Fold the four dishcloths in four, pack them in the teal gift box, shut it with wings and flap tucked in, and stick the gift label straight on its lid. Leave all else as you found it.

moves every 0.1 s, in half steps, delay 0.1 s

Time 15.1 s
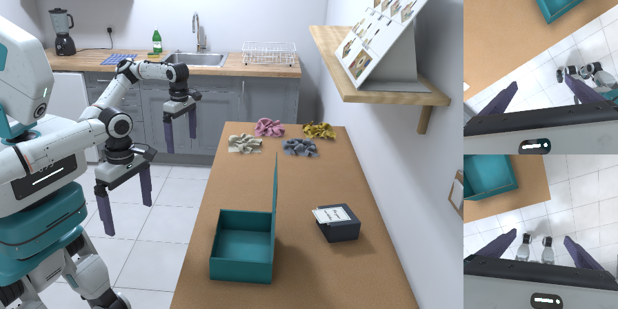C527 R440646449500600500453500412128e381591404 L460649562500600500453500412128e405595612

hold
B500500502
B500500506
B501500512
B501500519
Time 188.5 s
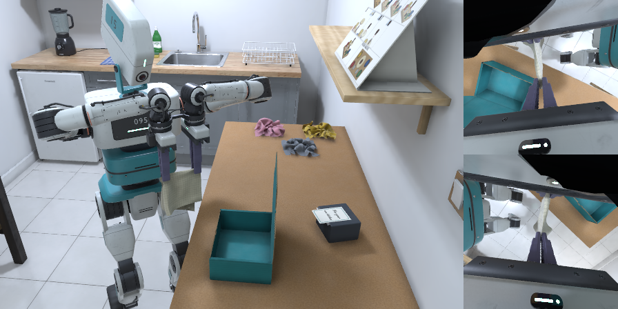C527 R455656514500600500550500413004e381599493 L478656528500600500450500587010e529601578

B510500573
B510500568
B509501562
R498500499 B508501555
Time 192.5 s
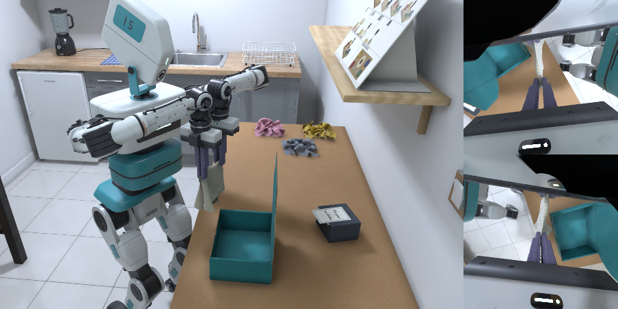C527 R481657517500600500588500453004e420604476 L494657541500600500412500547010e528599607

R482510445497476501500 L465510453500478500500e474490451
R485512444498478499500 L465510453500478500500e474494454
R489512449500480500500 L469512455498478499500
R490512454500482500500 L474512458498480499500
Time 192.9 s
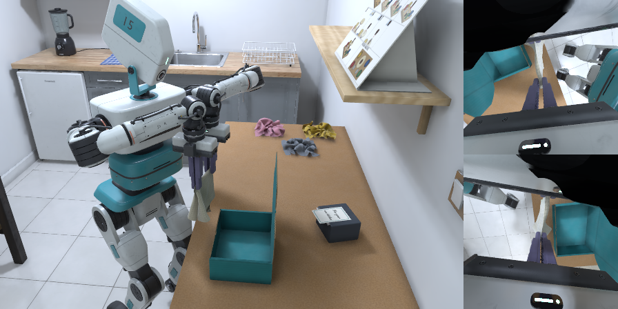C527 R478660505500600500595500469004e412608471 L486659531500600501405500531010e522596596

R495514459498484499500 L480514464499484502500
R498514466498486499500 L486514470499488502500
R499518471499488502500e487504494 L491518473500490500500
R501522475500492500500 L494522475498490499500
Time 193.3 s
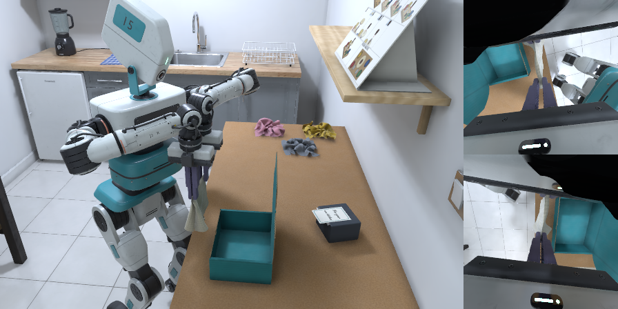C527 R476663496500600500598500481004e408611468 L481662523500600500402500519010e518597588

R503526476499492497500 L495528478498492499500
R503532476499492497500 L496530479499494497500
R504532479499494497500 L497532482499494497500
R503532483499496497500 L498534485499494497500e492508486
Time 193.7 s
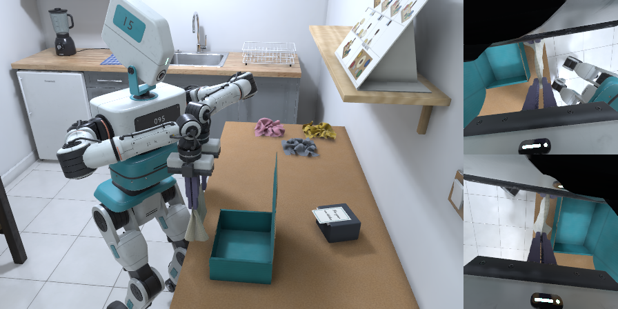C527 R477668491501600500599499488004e406614466 L480668518501600500401501513010e515600583

R505528489499496497500 L502528489499496497500e493504489
R505524491499496497500 L504522493499498497500
R512516496498498496500 L512516496499500497500
R521510496499500494500 L520512498500500496500
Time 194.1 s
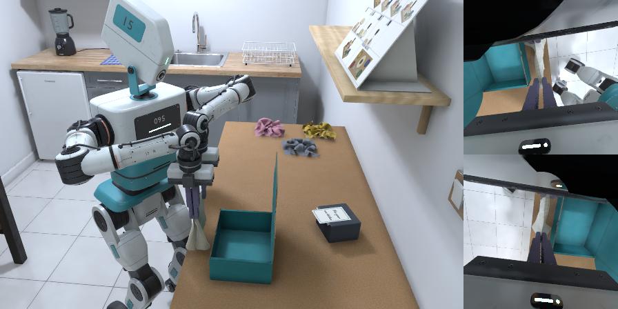C527 R478675488503600500600497491004e405617465 L480674515503600500400503509010e514601581

R534508498499500494500 L534508498499500494500
R545506495500500493500 L545506495500500493500
R553506495500500493500 L554506496500500493500
R555506494498500492500 L557506495500500493500
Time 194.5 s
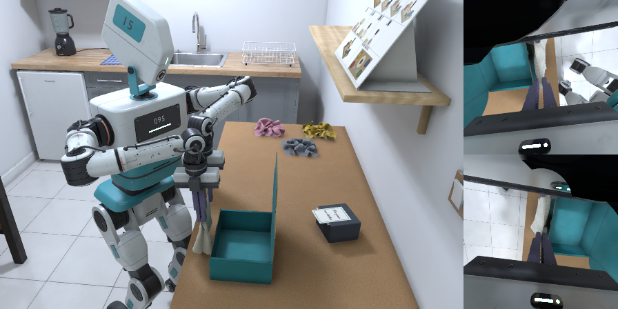C527 R485677487507600499599493491004e408618466 L487677514507600499401507509010e515603582

R557508495498500492500 L554508496498500492500
R553510495499500490500 L551510496499500490500e505498508
R548514494499500490500 L547514496499500490500e502498504
R544520494497500489500 L543518496499500490500
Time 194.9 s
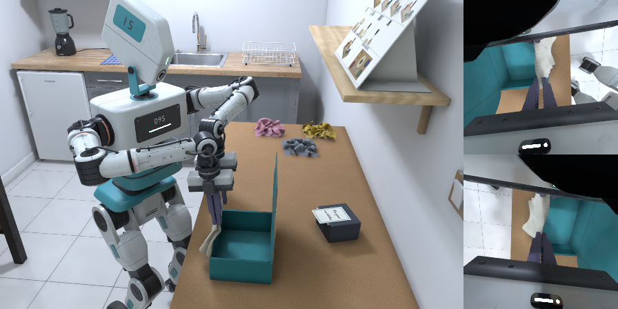C527 R497678486513599499599487491004e415620469 L499679513513599499401513509010e517603584

R541528495498500487500 L542526497499500490500
R540532496498500487500 L542532497500500488500
R538532495498500487500 L538534495498500487500
R535534496497500489500e510516504 L535536496497500489500
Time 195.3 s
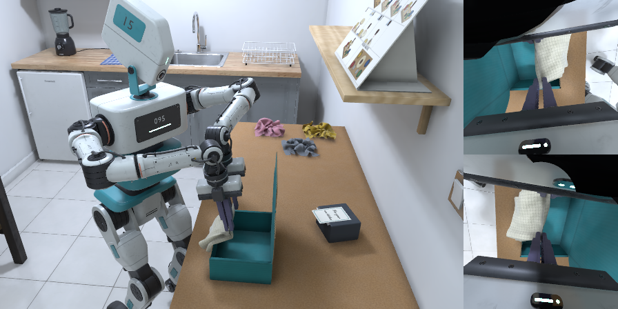C527 R506684485521598498597479491004e419624470 L508684512521598498403521509010e518605584

R533534497498500487500e506516501 L533534497499500490500
R533534497498500487500e506518501 L532534498499500490500
R530536497500500488500 L529536499500500488500
R527536498499500490500 L527536498499500490500
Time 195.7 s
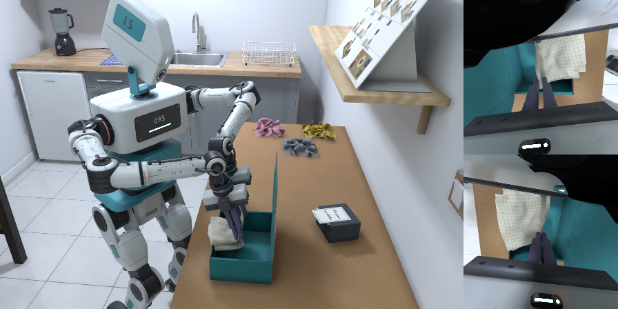C527 R513692485529596497595471491004e420628471 L516692511529596497405529509010e519608583

R524536496498500492500 L525536497498500492500
R524534496498500492500 L523532497498500492500
R523534497 L522534499
R522534499500500496500 L522536499499500497500
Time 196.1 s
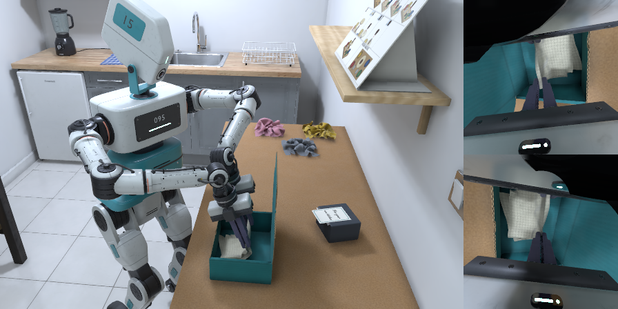C527 R519699484535594496593465491004e422633472 L522699511535594497407535509010e519612581

R520534498 L522534499
R518532497499500497500 L517532499501500498500
R513526498 L513526498e496510495
R508518498e507506504 L507520500
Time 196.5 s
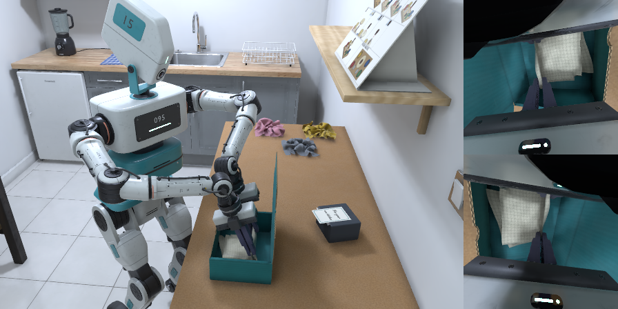C527 R523707484537593497592463491004e425637474 L526707510537593497407537509010e520617580

R506508499e505500503 L504508500
R503502499e503500502
hold
hold
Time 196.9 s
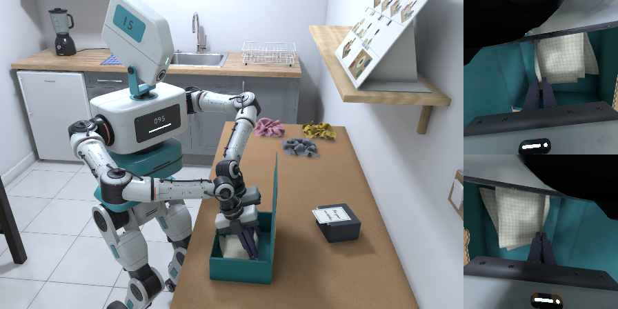C527 R525709484537593496592463491004e426638475 L527709510537593497408537509010e519618580

L500504500
R503502499500500500516 L503506499500500500510
R508502498 L507504500
R515504498 L510502499
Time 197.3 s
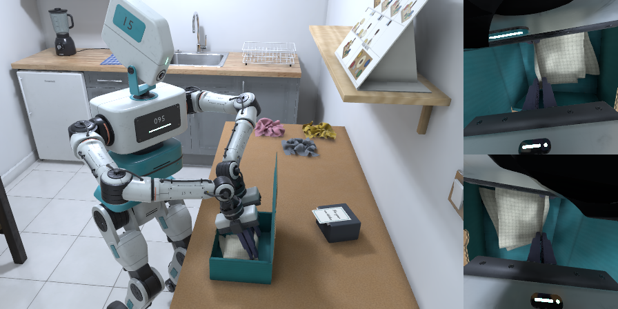C527 R525709484537593496592463491004e426638475 L527710510537593497408537509015e519618580

R514504499500500496500 L508502498498500496500
R509502501500500493500 L507502500498500492500
R506498499498500492500 L509500501501500491500
R510500499498500492500 L514502499500500493500
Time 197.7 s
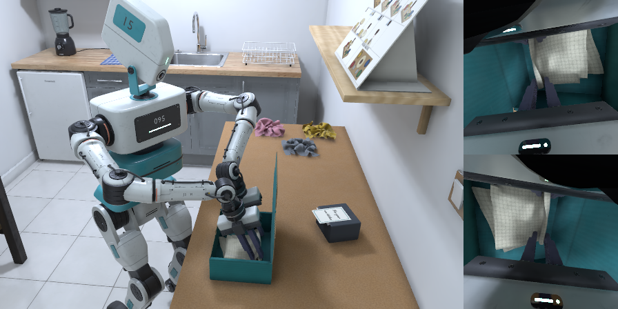C527 R527710483540591496591460491020e427639476 L529710510540591496409541509020e519618580

R513502498500500493500 L519502500499500494500
R513500498 L518502502500500496500
R510500499499500497500 L515504502500500496500
R507498500499500497500 L511502502
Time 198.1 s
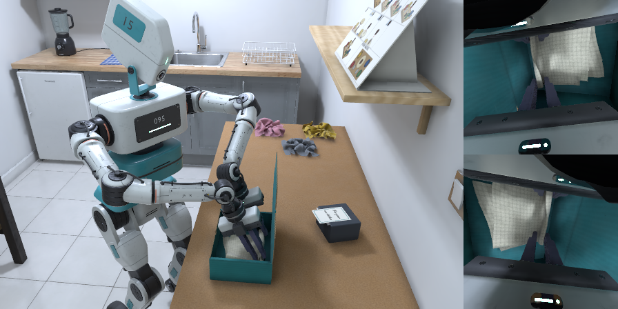C527 R530710483544590496589456492020e426640475 L533710510544590496411544509020e519618580

R500494500 L505496503
R496484500 L499486502
R490472501501500503500 L488472500501500503500
R485462502501500506500 L483460501500500504500
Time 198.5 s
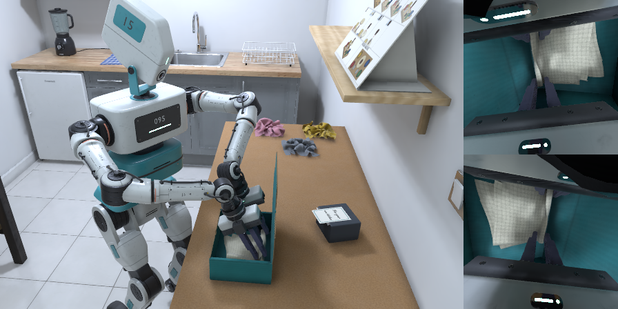C527 R530707483545589496589455492020e426640475 L533708511544590496411544509020e519617580

R483458501500500507500 L483456501501500506500
R480456502500500507505e496468495 L480458502500500507504e497472505
R477456503502500508500e496466495 L477456503499500509500
R476456501504500512509 L475454506500500512508
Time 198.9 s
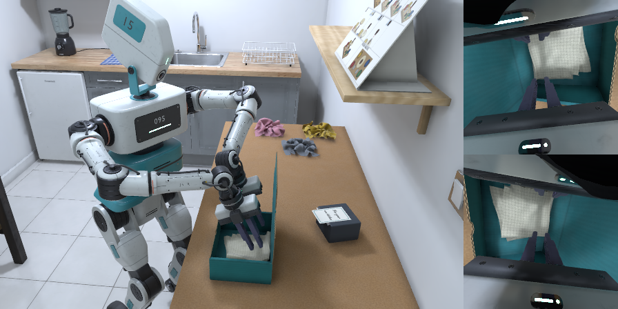C527 R526698483540591496591460491020e425634474 L529699511540592496409540509020e519612582

R473454502505498515500 L471454508499500513500
R470454503507498516505 L469452512497500517512
R467450503508498517500 L467448515497502520500
R466452502507498519504 L466450514497502520504
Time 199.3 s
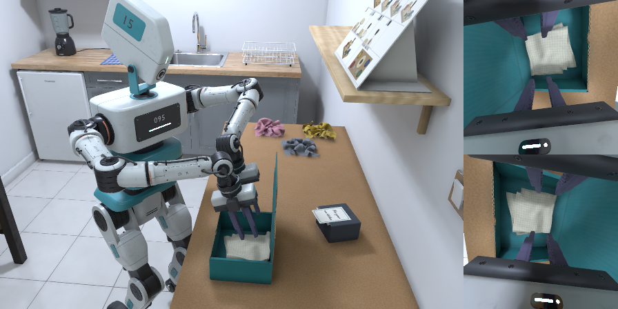C527 R519688484530595501595470491033e424628473 L522688513529595494405530508032e521606587

R468456502507498519500 L468456513496502518500
R473462502507498516504 L473462514497502517504
R479470504506498513500 L479470511498500515500
R485478502504500509500 L484478507498500511500
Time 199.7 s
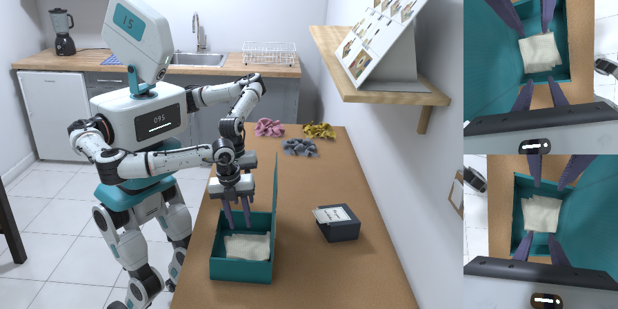C527 R513678484518598506598482491041e426623475 L516678516516598491402517509040e524603594

R491490499501500506500 L491488504
R497498501
hold
hold
hold
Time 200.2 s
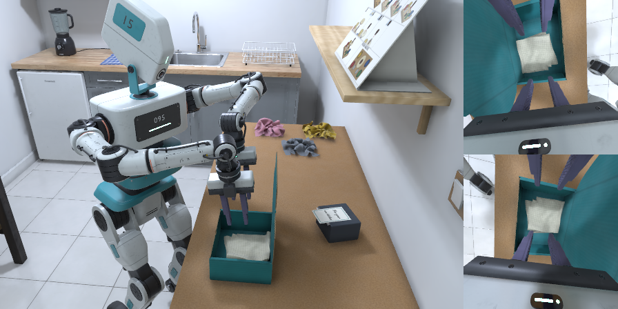C527 R511676485515599507599486491041e427621476 L514676517513599490401514509040e525603596

R497514498498500503500 L498516496502500504500
R492530498499500506500 L495530490503500507500
R489544498498500508500 L492542486505500508500
R488548497495500509500e507510504 L491548485506498509500e491526473
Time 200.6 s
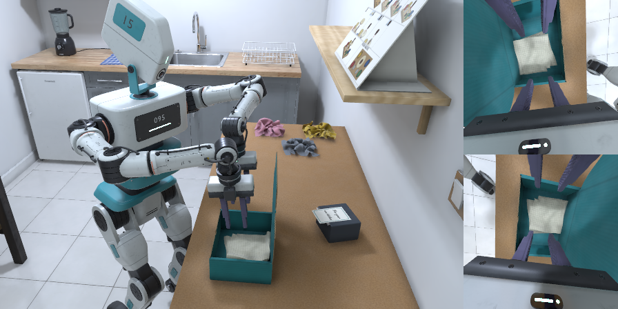C527 R510681484512599506599489491041e427622476 L513681515510599492401511510040e525605594

R488552497494502510500 L489554484506498509500e488528469
R488554497494502510500 L489556484506500509500
R487556499496500510500 L489556484506500509500
R489556498498500508500 L489556487505500508500
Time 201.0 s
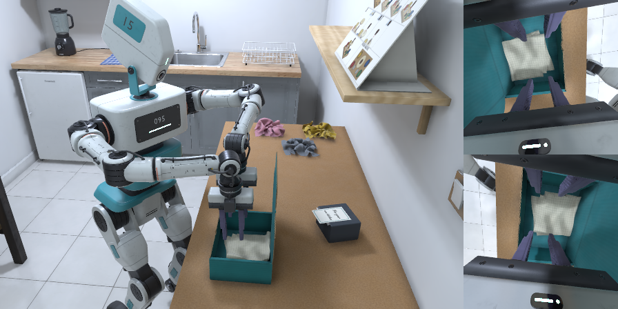C527 R507692484504600502599496491041e429625477 L511692512503600498400503509040e523612587

R492552498496500507500 L494552491502500504500
R494548499 L496546495502500501500
R497542501 L498542496
R498540499 L499540497
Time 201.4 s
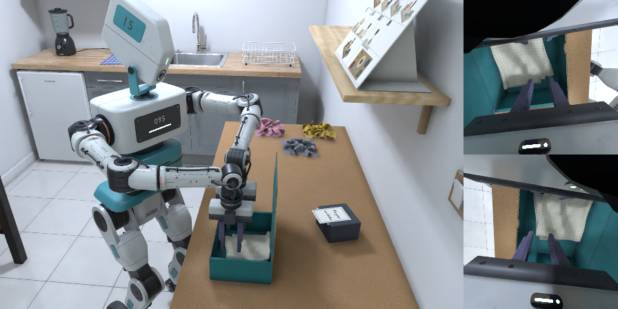C527 R506703484500600500600500491041e431631478 L509703510500600500400500509040e522620583

R500538500 L500538500e499516494
R500536500 L502536501e499514497
R500526500 L500526500499500502500e499510497
R500518500 L500518500
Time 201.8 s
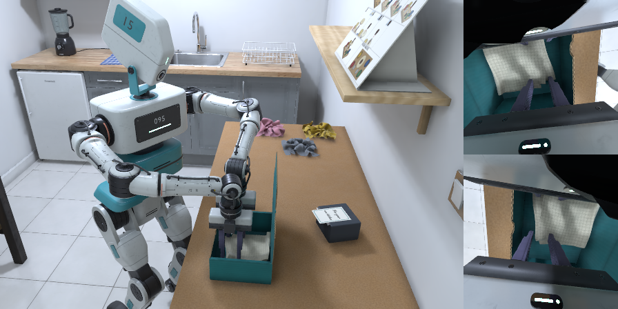C527 R506711483500600500600500491041e431635478 L509712510500600500400500509040e522624582

R500510500 L500508500500500500500
R500506500500500500497 L500506500500500500497
R497506501
R497506501501500503493 L497506501502500501493
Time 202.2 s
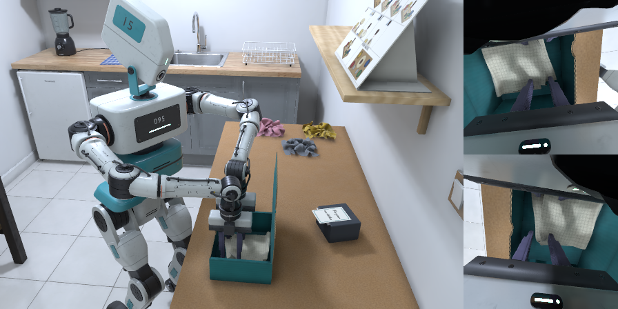C527 R506712484501600500600499491041e431637478 L509713510500600499400500509040e521624581

R496506500 L496506500
R493506500501500503497 L493506500502500501497
R493506500 L492506502
R493506500499500502496 L492506502501500503496
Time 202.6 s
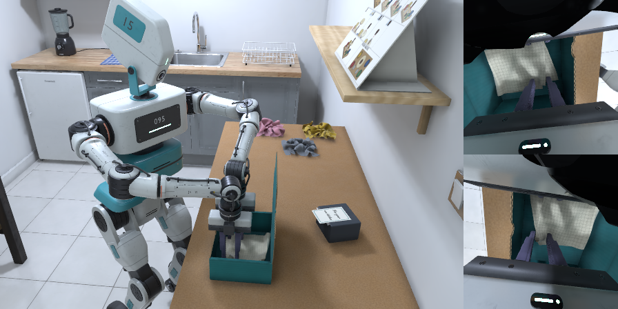C527 R505712484501600500600499491031e430637478 L509713510501600500400501509031e521624581

R493506500
R493506500502500501496 L492506502501502503496
R493506500
R493506500501500503496e500496500 L492506502502500501496
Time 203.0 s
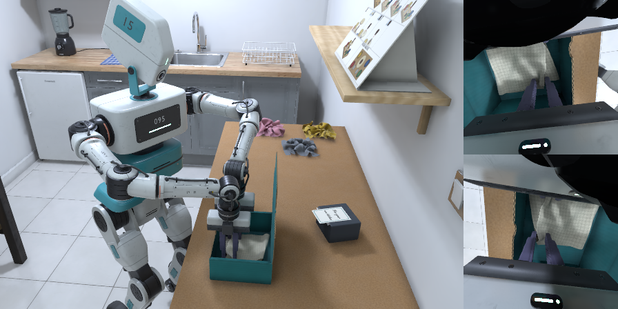C527 R504712484501600500600499491024e429636477 L508713510501600500400501509024e521624581

Re502494501 L492506502
R494506499499500502497 L492506502501500503497
R493506500
R491506499501500503495 L493506503502502501496
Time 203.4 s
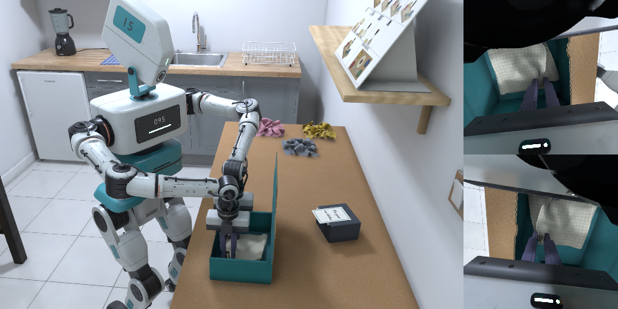C527 R504712484501600500600499491018e429636477 L507713510500600499400500509017e521624581

R491506499 L492506502
R493506500501500503496 L492506502502500501496
R493506500 L492506502
R493506500502500501496 L492506502501500503496
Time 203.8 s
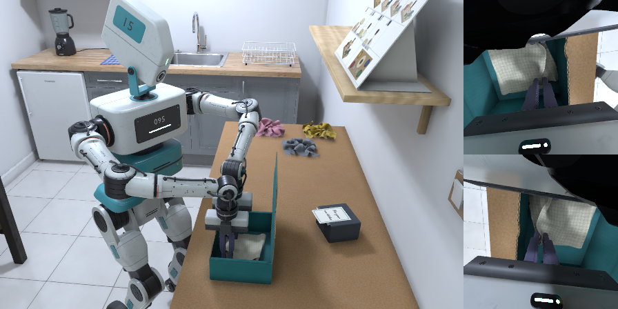C527 R503712484501600500600499491011e428635476 L507713510501600500400501509011e521624581

R493506500
L493506503
R496506500499500502500
hold
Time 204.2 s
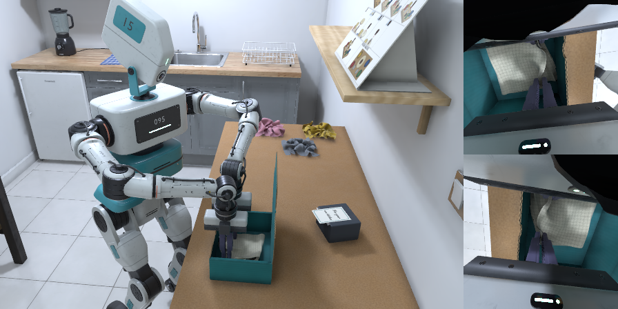C527 R502712484501600500600499491007e427635476 L506713510500600499400501509010e521624581

hold
L496506502502500501495
R496506500 L494504501
R494506499
hold
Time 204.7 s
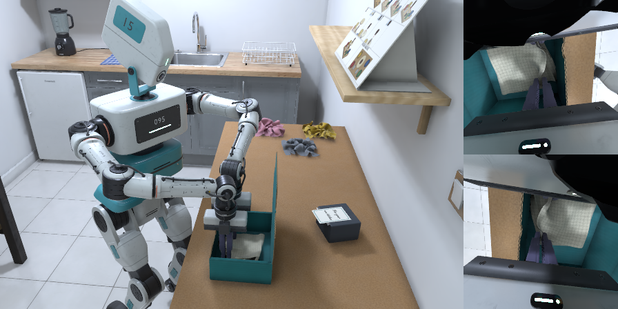C527 R502712484501600500600499491007e427635476 L506713510501600500400501509010e521624581

hold
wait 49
R500494500 L499494502
R503482499 L502482501
R508468498 L507468500
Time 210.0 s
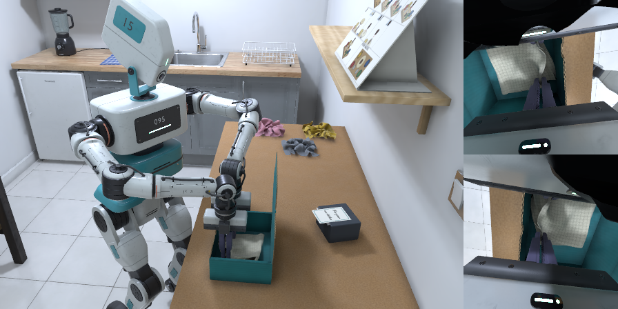C527 R502711484500600500600500491005e427635476 L505712510500600500400500509007e521624581

R513460498500500500495 L510458499
R514456499 L512454500
R514454499 L513454498e500472504
R513456498 L511456497
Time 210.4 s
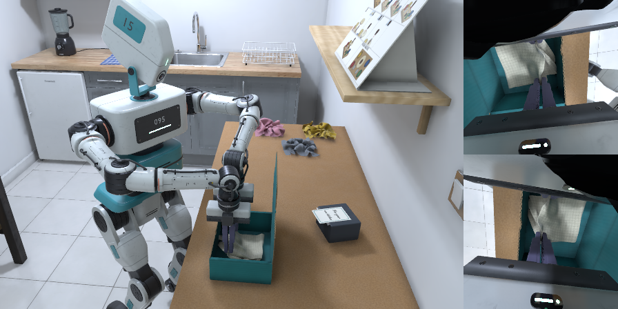C527 R504703484500600500600500491003e429632477 L508702510500600500400500509007e522620582

R512462500 L508462498
R508470498 L507470500
R507478497 L504478500
R503490499 L503490499
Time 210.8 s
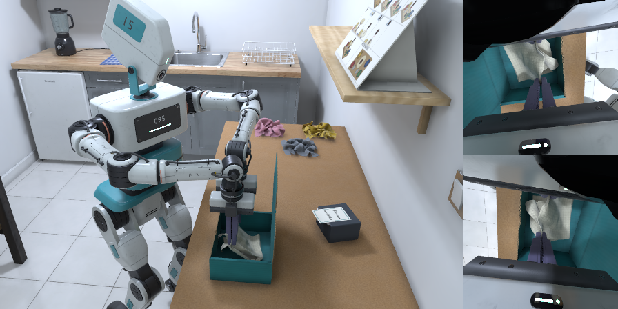C527 R507695483500600500600500491003e431628479 L510695510500600500400500509007e521616583

R502496501
L500500500
hold
hold
R500494500 L500492500
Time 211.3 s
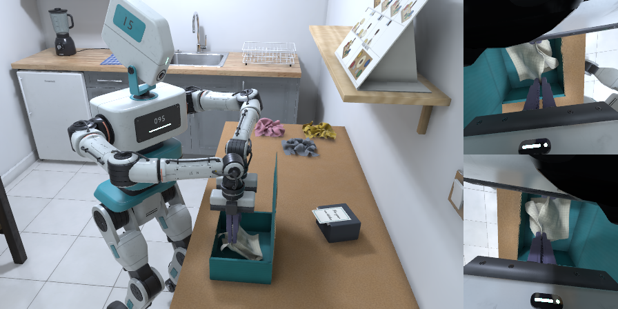C527 R507694484500600500600500491003e432627479 L510694510500600500400500509007e521615583

R501480498 L500480500
R503464499 L502466501
R502454501 L502456501
R502448501 L503448499
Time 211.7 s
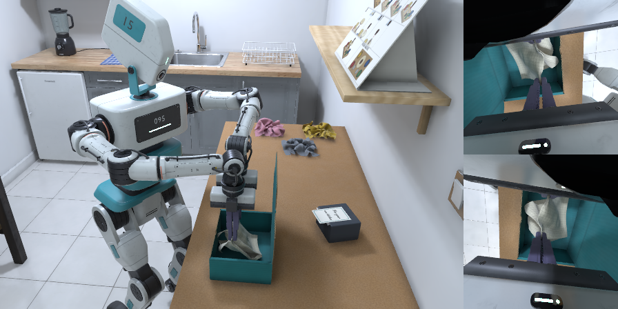C527 R507690483500600500600500491003e432625479 L510690510500600500400500509007e521613584

R503442499e505466510 L503442499e492470502
R503440499 L503440499e489466503
R502440501 L503440499
R502444501 L501444498
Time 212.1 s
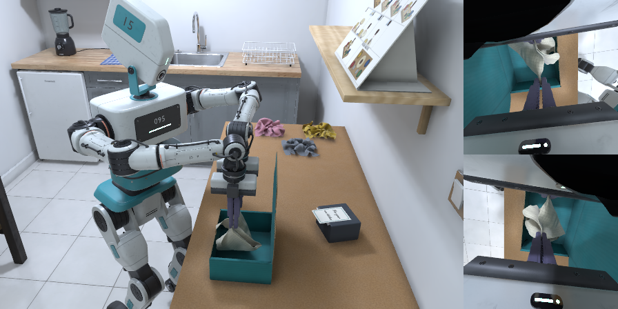C527 R508677483500600500600500491003e433618481 L511677510500600500400500509007e520607585

R503450499 L502450501
R501460498 L502458501
R500470500 L500470500
R500482500 L501482498
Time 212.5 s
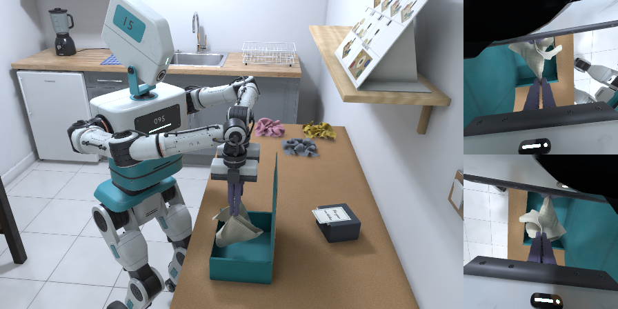C527 R508666483500600500600500491003e434613484 L511666510500600500400500509007e518603585

hold
hold
hold
hold
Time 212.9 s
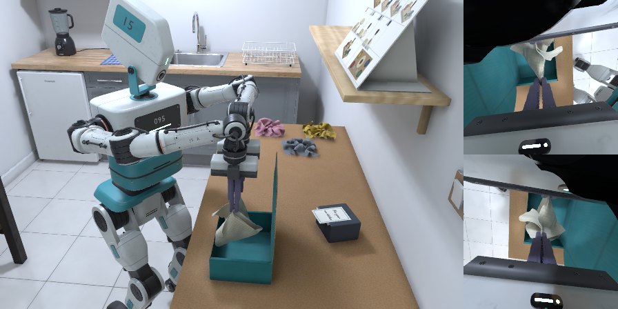C527 R508664483500600500600500491003e434612484 L511664510500600500400500509007e517602585

hold
hold
hold
hold
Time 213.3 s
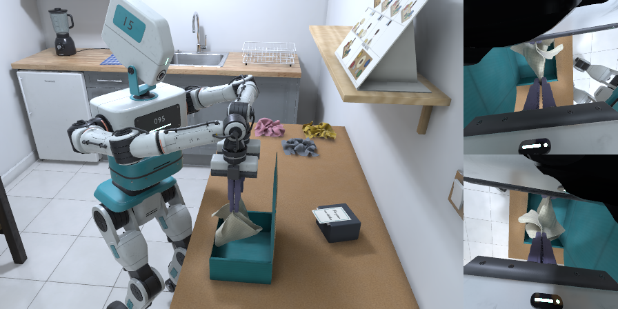C527 R508664483500600500600500491003e434612484 L511664510500600500400500509007e517602585

hold
hold
hold
hold
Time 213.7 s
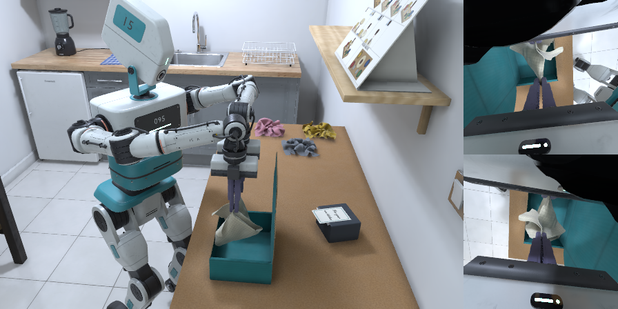C527 R508664483500600500600500491003e434612484 L511664510500600500400500509007e517602585

hold
hold
hold
hold
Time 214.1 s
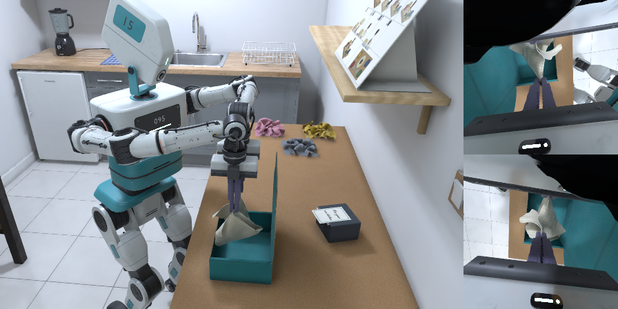C527 R508664483500600500600500491003e434612484 L511664510500600500400500509007e517602585

hold
hold
hold
hold
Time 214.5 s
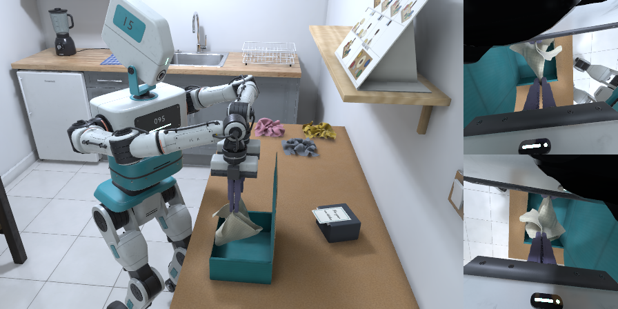C527 R508664483500600500600500491003e434612484 L511664510500600500400500509007e517602585

hold
hold
hold
hold
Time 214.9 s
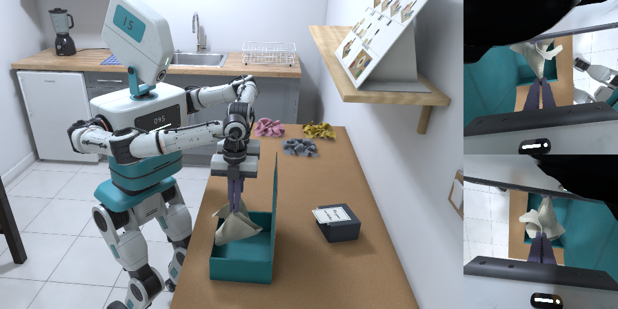C527 R508664483500600500600500491003e434612484 L511664510500600500400500509007e517602585

hold
hold
R499490502500502500500 L497490501500502500500
R496478502500504500500 L495478504500504500500
R491468506500504500500 L493470507500504500500
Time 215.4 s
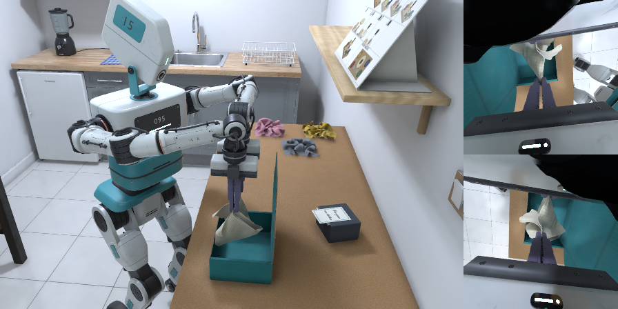C527 R508663483500600500600500490003e434612484 L511663510500600500400500509007e517602585

R490464508 L492466509
R489462510500502500500 L491462511500502500500e493476507
R488460512 L489460510
R487462513500502500500 L490460513500502500500
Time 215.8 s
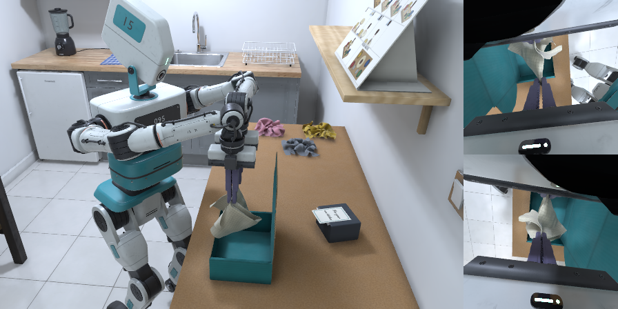C527 R506656485500600500599500488003e433608485 L509656512500600500401500512007e516598586

R488466516e495476504 L489464514
R488470516499504502500 L490470517500504500500
R487476518 L490476517
R486482522502504501500 L490482520502504501500
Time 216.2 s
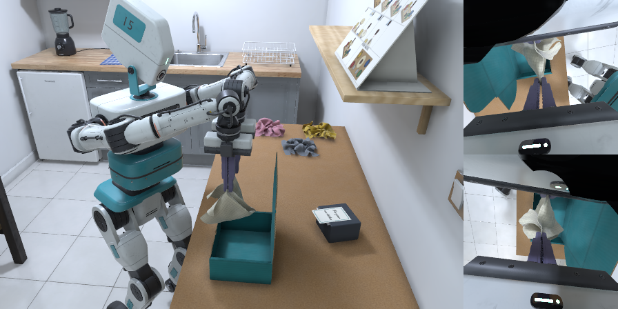C527 R503648488500600500599500486003e432604485 L507648515500600500401500514007e516594588

R485486524502506501500e485482498 L491488523502506501500
R484488530500508500500e480476497 L492490528500508500500
R483488536500512500500e480478497 L492488535500510500500
R481490542502514501500e486488496 L493488542500514500500
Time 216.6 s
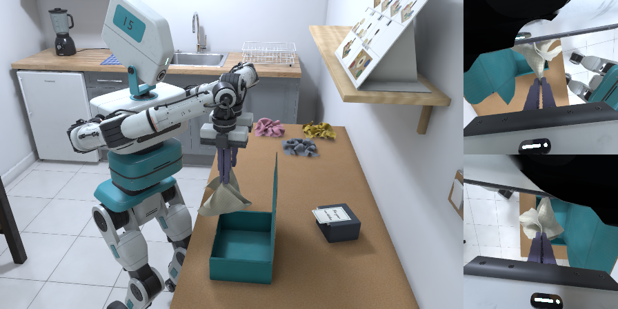C527 R500645494500600500598500482003e429600485 L505645520500600500402500518007e517592592

R480492549502514501500 L493490545502516501500
R479490553500516500500 L494492548502516501500
R478490555500518500500 L493492550500518500500
R477492556502520501500 L495490551500520500500e514494546
